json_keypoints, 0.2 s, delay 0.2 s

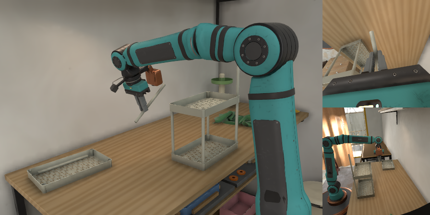R 653 -204 218, -10 -29 -95, 95 -30 -1, 11. Base. Camera -16 685 518, 53 -81 -26, -84 -54 -4
{"arm": {"points": [665.1, -168.4, 332.0, 637.9, -199.2, 218.2, 667.1, -208.3, 217.8]}, "base": [0.0, 0.0, 0.000]}

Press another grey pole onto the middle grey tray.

{"arm": {"points": [623.9, -238.8, 364.8, 594.5, -294.3, 262.1, 613.5, -300.5, 262.0]}, "base": [-0.1, -0.2, 0.000]}
